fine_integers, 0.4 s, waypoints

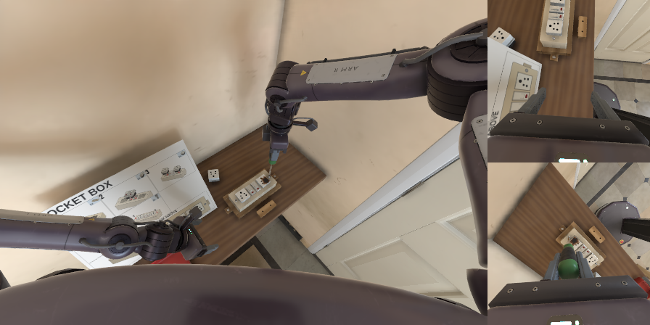R 543 -65 207, 0 0 -100, -100 -4 0, 29. L 293 138 92, 32 -37 -87, -75 -66 0, 88. Base. Head 4 57. Camera 125 7 775, 55 4 -84, 7 -100 0
54283,-6538,20673,-22612,21804,-4,2888,29279,13816,9179,26012,-11730,6781,8827,0,0,0,696,9874

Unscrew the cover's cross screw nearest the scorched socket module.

54220,-6537,20404,-23825,20489,-1,0,29308,13804,9177,26010,-11725,6776,8827,-3,-3,-2,690,9873
